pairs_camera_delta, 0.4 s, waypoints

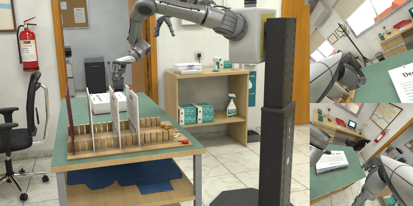R 55 -413 1994, 4 97 23, -81 -10 57, 104, tips 9 -10 133, 25 112 135, 7 113 135, -11 113 131. L -213 -133 1817, -25 96 7, 80 17 58, 0, tips 18 -44 133, 18 -58 134, 7 -47 77, -11 -44 68. Base. Camera 1333, -3 -97 -23

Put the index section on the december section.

R: position x=+0 y=+0 z=+0 | L: position x=-37 y=-21 z=-142 rotation rx=+6.2 ry=-2.3 rz=-12.8 thumb thumb_x=-1 thumb_y=+6 thumb_z=+2 index index_x=-1 index_y=-5 index_z=+2 middle middle_x=+0 middle_y=+0 middle_z=+3 ring ring_x=+0 ring_y=+0 ring_z=+3 | base forward=+0 left=+0 turn_left=+0.0
